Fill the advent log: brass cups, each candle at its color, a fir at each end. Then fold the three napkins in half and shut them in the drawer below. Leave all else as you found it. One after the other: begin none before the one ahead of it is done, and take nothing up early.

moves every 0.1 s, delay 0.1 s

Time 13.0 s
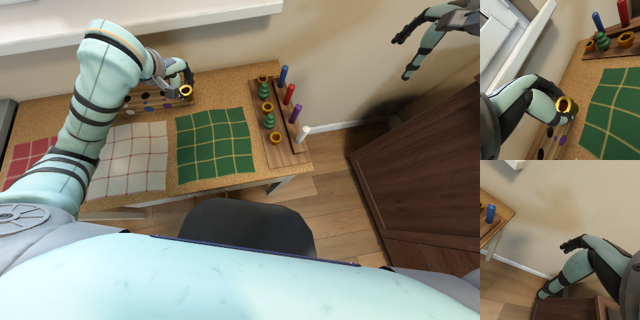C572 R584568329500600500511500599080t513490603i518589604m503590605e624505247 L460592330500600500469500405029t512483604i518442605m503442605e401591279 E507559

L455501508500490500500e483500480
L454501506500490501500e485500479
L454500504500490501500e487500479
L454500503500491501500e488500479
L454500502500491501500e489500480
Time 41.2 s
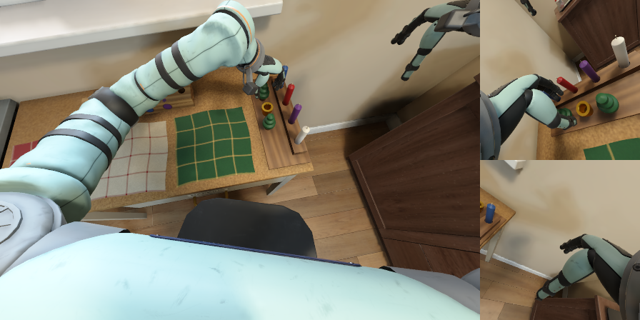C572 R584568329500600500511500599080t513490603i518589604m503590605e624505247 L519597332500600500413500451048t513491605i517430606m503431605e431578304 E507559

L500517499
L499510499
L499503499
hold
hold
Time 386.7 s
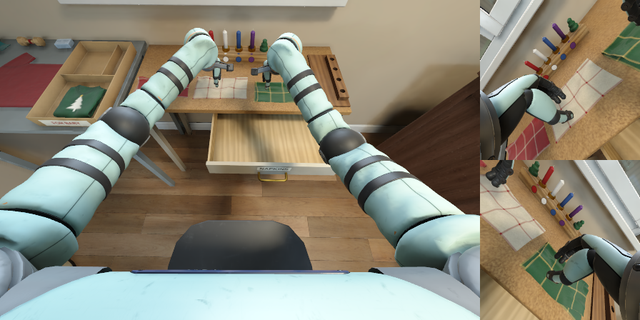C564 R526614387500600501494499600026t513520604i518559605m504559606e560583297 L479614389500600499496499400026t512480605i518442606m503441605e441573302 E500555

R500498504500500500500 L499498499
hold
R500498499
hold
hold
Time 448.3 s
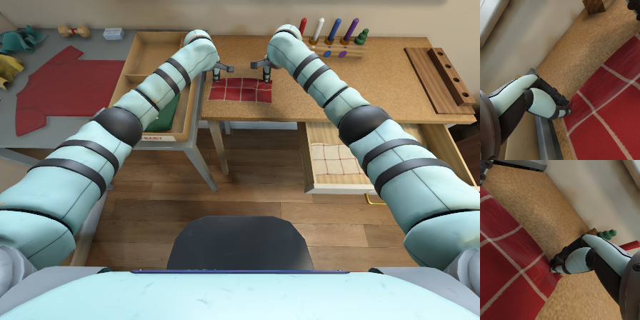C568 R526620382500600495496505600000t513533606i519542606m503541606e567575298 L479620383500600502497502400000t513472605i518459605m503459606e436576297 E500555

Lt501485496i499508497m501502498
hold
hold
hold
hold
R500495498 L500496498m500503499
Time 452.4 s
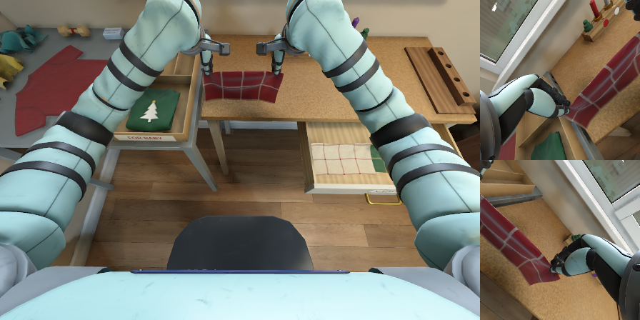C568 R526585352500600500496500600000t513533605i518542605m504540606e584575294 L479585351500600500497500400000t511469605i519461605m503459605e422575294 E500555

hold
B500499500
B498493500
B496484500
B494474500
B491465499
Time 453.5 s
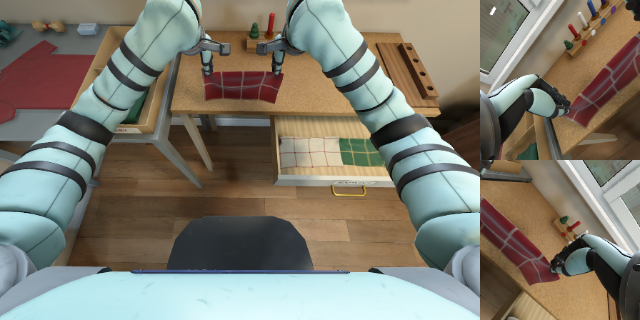C568 R526585351500600500496501600000t513533605i518542605m504540606e581575295 L479585351500600500497500400000t511469605i519461605m503459605e419575295 E500555

B484436499
B484435499
B484436499
B484439499
B485443499
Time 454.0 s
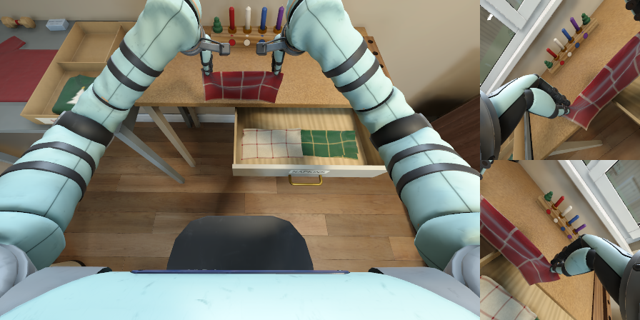C568 R526585352500600500496500600000t513533605i518542605m504540606e580575295 L479585351500600500497500400000t511469605i519461605m503459605e418575295 E500555

B487448499
B489454499
B490462499
B492470499
B495479500
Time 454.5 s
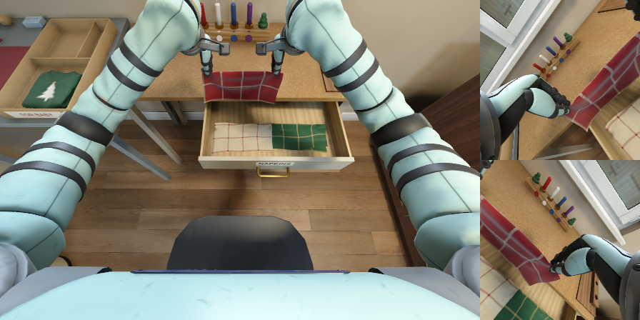C568 R526585352500600500496500600000t513533605i518542605m504540606e581575295 L479585351499600500497500400000t511469605i519461605m503459605e418575295 E500555

B497488500
hold
hold
hold
hold
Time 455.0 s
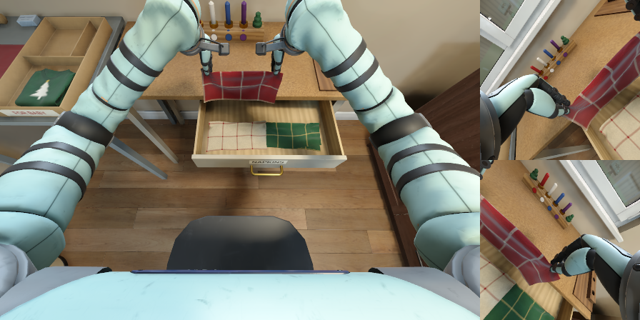C568 R526585352500600500496500600000t513533605i518542605m504540606e584575295 L479585351500600500497500400000t511469605i519461605m503459605e422575294 E500555

hold
hold
hold
hold
hold
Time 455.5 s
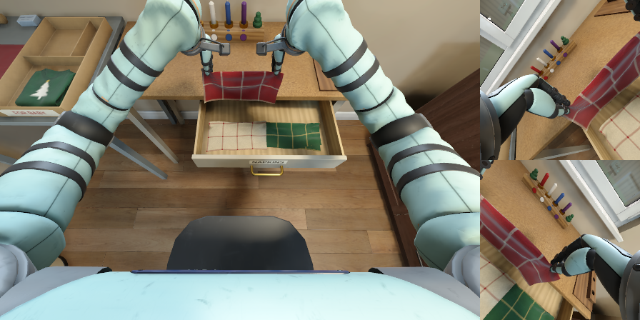C568 R526585352500600500496500600000t513533605i518542605m504540606e584575294 L479585351500600500497500400000t511469605i519461605m503459605e421575294 E500555

hold
hold
hold
hold
hold
R500499497 L500499497
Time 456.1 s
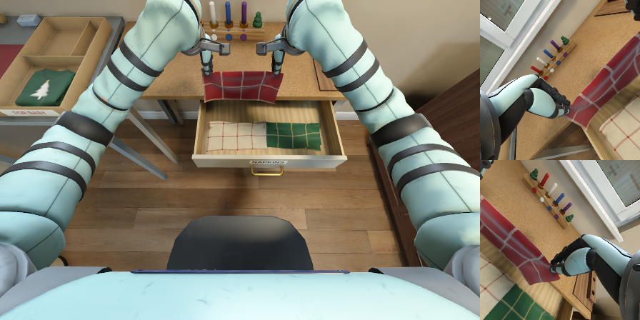C568 R526585352500600500496500600000t513533605i518542605m504540606e584575294 L479585351500600500497500400000t511469605i519461605m503459605e422575294 E500555

R500500494 L500501494
R500502491 L499502491
R499503489 L499502489
R499504487 L500504487
R500505485 L500505485
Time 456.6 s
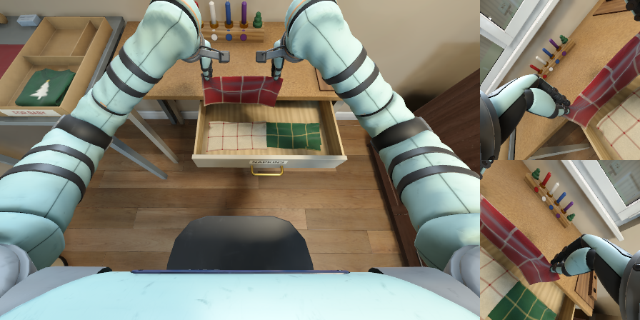C568 R526586348500600500496500600000t513533605i518542605m504540606e585577293 L479586348500600500497500400000t511469605i519461605m503459605e420576293 E500555

R500506483 L500505483500499500500
R499506482500499500500 L499506481
R499506482 L499507481
R500506482 L499507482
R500507482 L500506482
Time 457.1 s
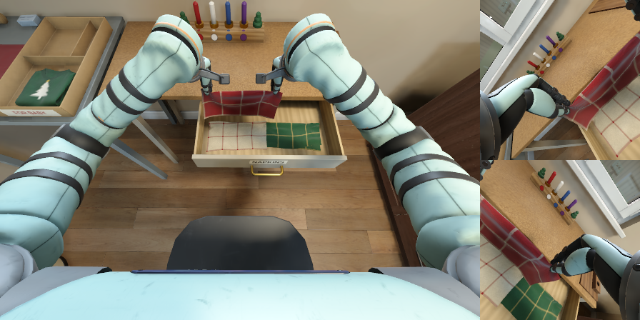C568 R526591339500600500495500600000t513533605i518542605m504540606e588580290 L479591338500600500498500400000t511469605i519461605m503459605e417580290 E500555

R500507482 L500506482
R500507482 L500507482
R499508483 L499508482500499500500
R499510484 L499509483
R500511485500499500500e502513490 L500510485
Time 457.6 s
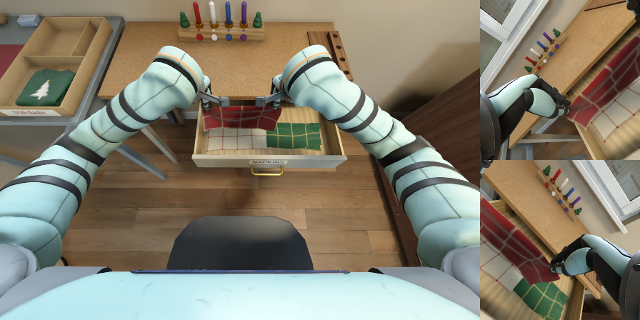C568 R526596330500600500495500600000t513533605i518542605m504540606e591584286 L479596329500600501499501400000t511469605i519461605m503459605e414583286 E500555

R500511486 L500512486
R500513487 L500513487
R500513487 L501513487
R500513488 L501513488e500512489
R500514490 L500514490
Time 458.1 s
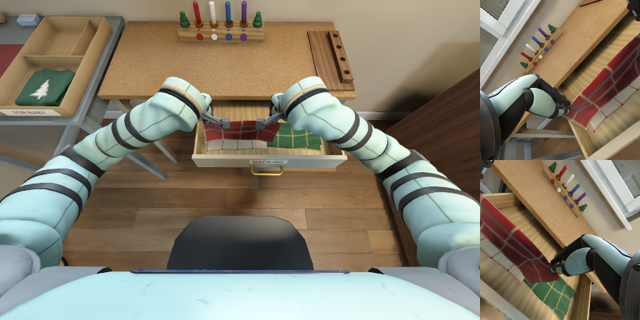C568 R526603323500600500494500600000t513533605i518542605m504540606e593590281 L479603322500600500499500400000t511469605i519461605m503458605e412588281 E500555

R500516493 L500515492
R500516496 L500516495
R500517498 L500517498
R500517501 L500517499
R500515503 L500517500
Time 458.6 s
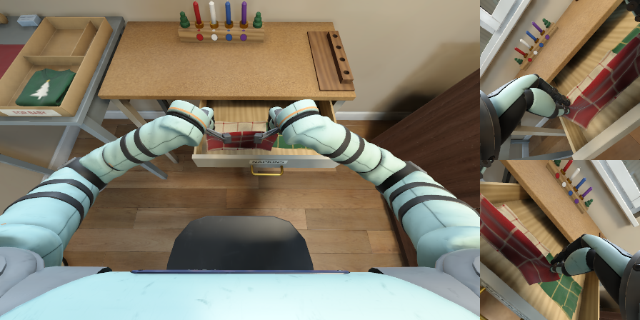C568 R526614321500600500494500600000t513533605i518542605m504540606e594594275 L479613319500600500499500400000t511469605i519461605m503458605e411594276 E500555

R500514506499500500500 L499516503499500500500
R500513510 L499514506
R500513512499500500500 L500513510499500500500
R500513512498500500500 L500513512499500500500
R500512512 L500512512499500500500
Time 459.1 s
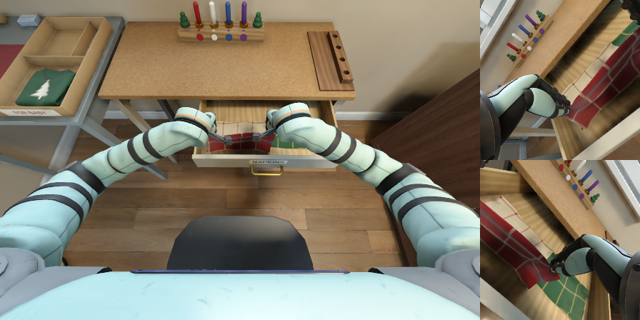C568 R526622326500600498494502600000t513533605i518542605m504540606e594595274 L479623323500600498499498400000t511469605i519461605m503458605e410595274 E500555

R500511512 L500511512499500500500
R500511512499500500500 L500512512499500500500
R500512512 L499513512499500500500
R500512512 L499512512
R500512512 L500511512499500500500
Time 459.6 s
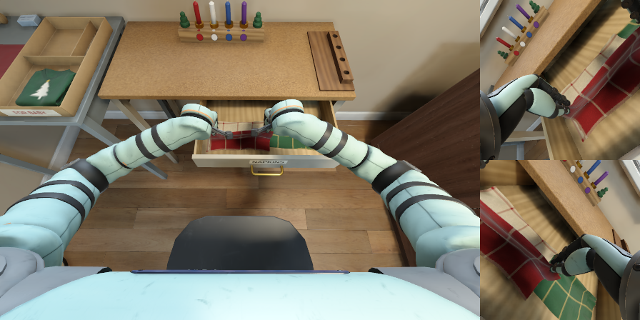C568 R526630333500600495494505600000t513533605i518542605m504540606e592595276 L479630330499600495499495400000t511469605i519461605m503458605e412595275 E500555

R500512512499500500500 L500512512
R500511512 L500512512499500499500
R500510513 L500511513
R500510514499500500500 L500510513499500500500
R500509512 L499509512
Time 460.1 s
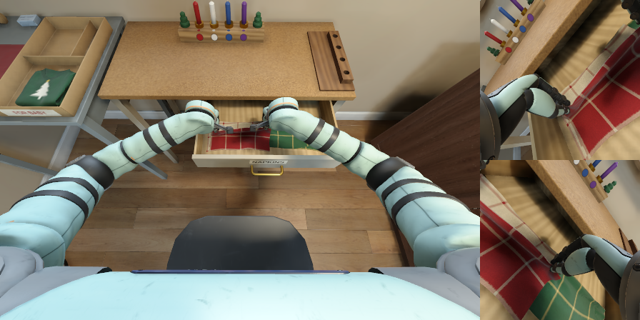C568 R526637341501600494494506600000t513533605i518542605m504540606e590595278 L479638338500600493499493400000t511469605i519461605m503458605e414594277 E500555

R500506510499500500500 L500507511499500500500
R500504509 L500504508
R500503507 L500503506
R500501504 L500502504500500500500
R500500501500500500500 L500500502
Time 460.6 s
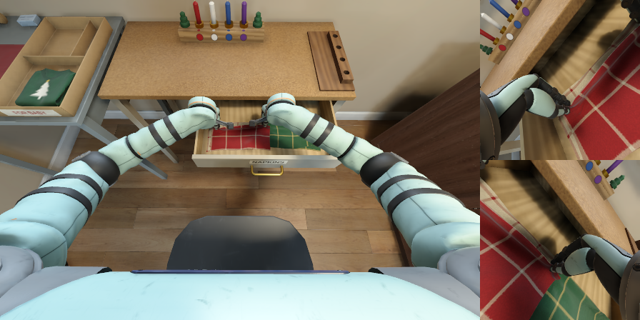C568 R525641346501600492494508600000t513533605i518542605m504540606e586594280 L478642343500600491499491400000t511469605i519461605m503458605e417594279 E500555

R500499500
hold
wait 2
R500499500 L500499500
R500499501 L500499501
R500498502e499496504 L500498502
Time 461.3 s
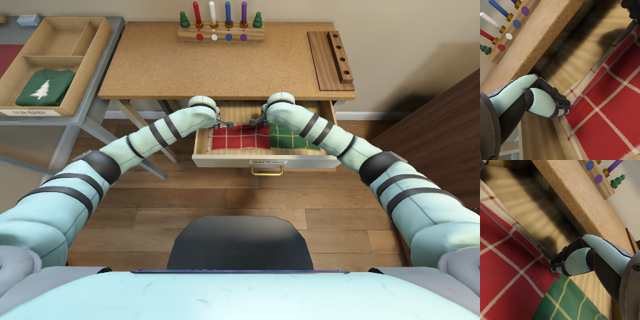C568 R525642347501600492494508599000t513533605i518542605m504540606e586594281 L478642344500600491499491400000t511469605i519461605m503458605e418593280 E500555

R500498503 L500498503
R500498504 L500499504
R500498504 L500499505
R500498503 L500498504
R500498502 L499498502
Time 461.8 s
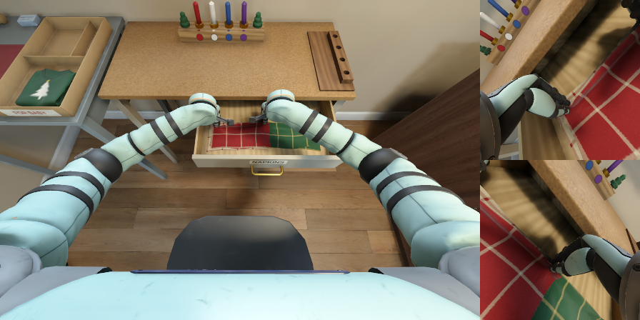C568 R525642349501600492494508599000t513533605i518542605m504540606e585592282 L478642347500600491499491400000t511469605i519461605m503458605e419593281 E500555

R500498501 L499498501
L500498501
R500498500
hold
hold
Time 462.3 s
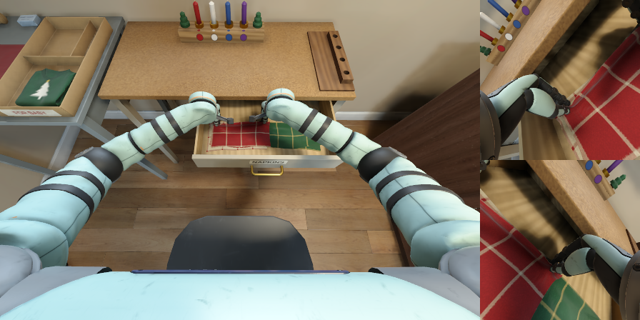C568 R525641350501600492494508599000t513533605i518542605m504540606e585592283 L478642348500600491499491400000t511469605i519461605m503458605e419592281 E500555

hold
Rt501512496i499493498m500498498 Lt503489496i498505498m500502499
Rt500502498i499503500m500506499 Lt502498498i499496500m500494500
Rt500491499i499513501m500515500 Lt502507499i500483502m500489500
Rt500486499i500516500 Lt502511499i500481501m500484500
Rt500485500i500516500m500513500 Li499482499m500487500
Rt500492500i500508499 Lt500507500i499491498
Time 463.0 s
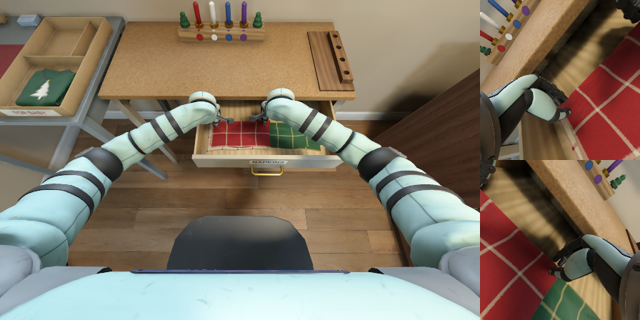C568 R525641350501600492494508599016t513525604i518554606m503553606e585592283 L478642348500600491499491400017t513476604i519447606m503446605e419592281 E500555

Rm500504500 Li499497499
Rm500502500
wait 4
R500498500 L500498500
hold
hold
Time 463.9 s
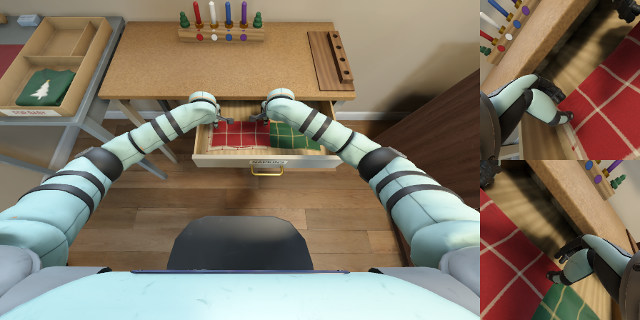C568 R525641350501600492494508599027t513520604i518559605m503559605e585592283 L478642348500600491499491400027t513481604i518441605m503441605e419592281 E500555

R500498500 L500498500
hold
L500497500
R500498499
hold
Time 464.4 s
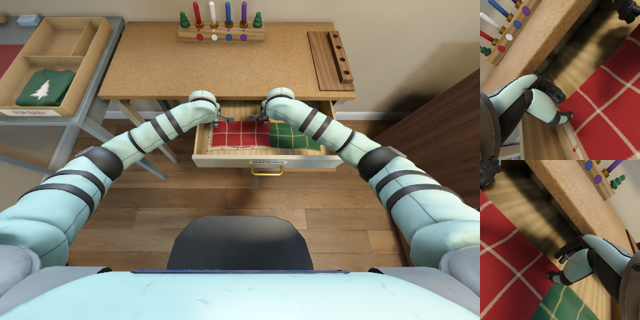C568 R525641350501600492494508599027t513520604i518559605m503559605e584592283 L478642348500600491499491400027t513481604i518441605m503441605e419592282 E500555

R500498500
hold
R500498499
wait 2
R500495499 L500495499501500500500
R500491499502500500500 L500491499502500500500e497496503
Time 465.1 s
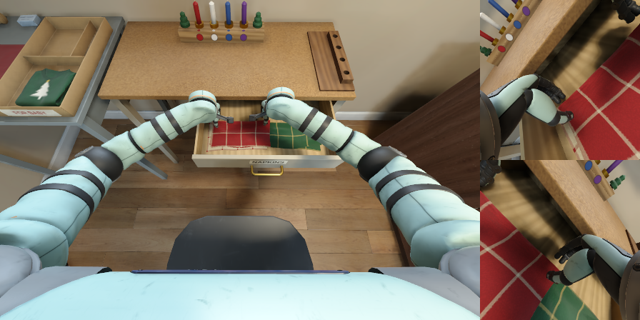C568 R525641351501600492494508599027t513520604i518559605m503559605e584592283 L478642348500600491499491400027t513481604i518441605m503441605e419592282 E500555

R500487498504500501500 L500487498503500500500
R500485498504500501500 L500484498504500500500
R500484498504500500500 L500484498504500500500
R500486498504500500500 L500487498504500500500
R500490499 L500491498
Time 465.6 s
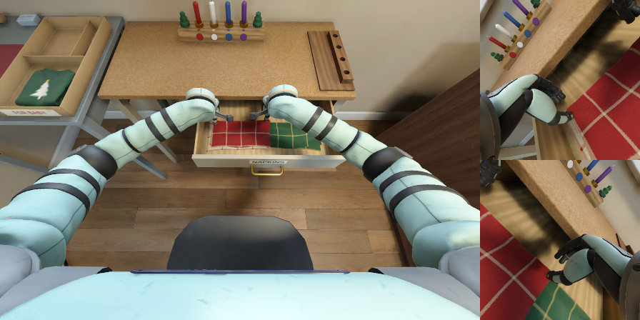C568 R525634350500600499494501600027t513520604i518559605m503559605e587591282 L478635348499600498499498400027t513481604i518441605m503441605e417591282 E500555

R500494499501500500500 L500494499501500500500
R500496499 L500496500
hold
hold
hold
R500492496501500500500t500499500m500501500 L500494497501500500500
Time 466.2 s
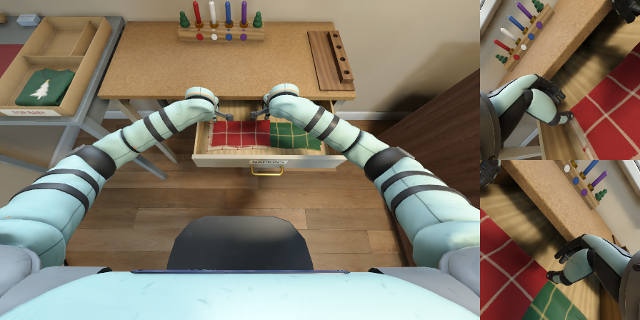C568 R525632350500600500494500600027t513520604i518559605m503559605e587591282 L478633348500600500499500400027t513481604i518441605m503441605e416590282 E500555

R500484492502500500500 L500489496
R501476488503500500500 L500484495502500500500
R501472484504501500500e509496498 L499479493
R501473476506501500500 L499476492502500500500
R501477468507500500500 L499475491503500500500
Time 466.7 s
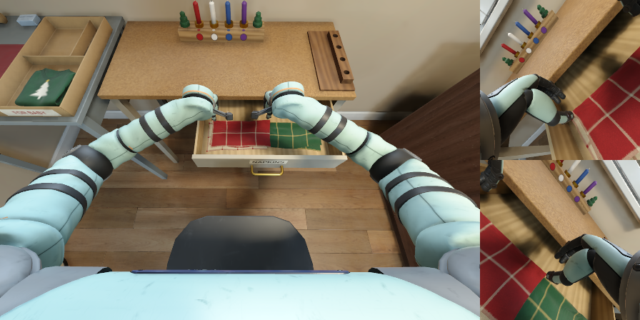C568 R526623346499600505495495600028t513519604i518559605m503560605e591590281 L478627346500600502499502400027t513481604i518441605m503441605e415590281 E500555

R501482462509500500500 L498476489503500500500
R500487459510501500500 L496477488503500500500e491495499
R500491457511501500500 L494479485504500500500
R500494457511501500500e507515476 L492481483504500500500
R500500456511501500500e507514475 L491482482504500500500
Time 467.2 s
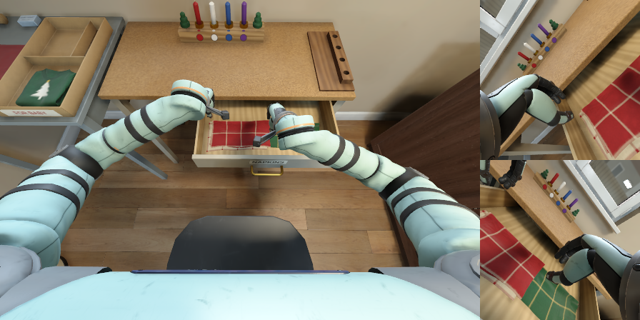C568 R526614326499597523496477597028t513519604i518559605m503560605e597597270 L476615340500600509499509400027t513481604i518441605m503441605e410588280 E500555

R500506456511501500500e506514472 L491482482505500500500
R500509456511501500500e506512470 L490482482505500500500
R500510457511501500500e506510472 L488484482505500500500
R500514461510501500500e506507475 L486486482506500500500
R500520466509501500500e506505478 L484487483507500500500
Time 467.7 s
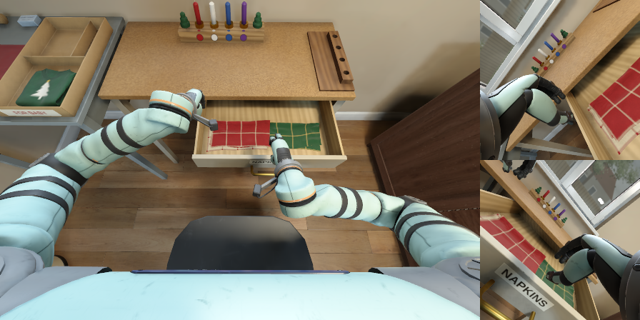C568 R527617303499590544498456590028t513519604i518559605m503560605e601604255 L471605331500598518498518402027t513481604i518441605m503441605e403588276 E500555

R500527474507500500500e505503484 L482487484507500500500
R500533482506500500500e504502489 L482489484507500500500
R500531488505500500500e501502492 L485491486506500500500
R500525490503500500500e499502495 L489492490504500500500
R501517493502500500500e499502497 L493494493503500500500
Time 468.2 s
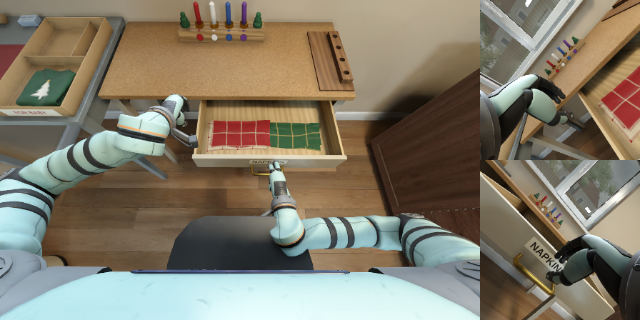C568 R527632291499583556498444583028t513519604i518559605m503560605e603606246 L462599323501595531498531405027t513481604i518441605m503441605e392585266 E500555

R500509496 L496496495
R500503499 L498498497501499501500
hold
L500498500500500500500
R500499499
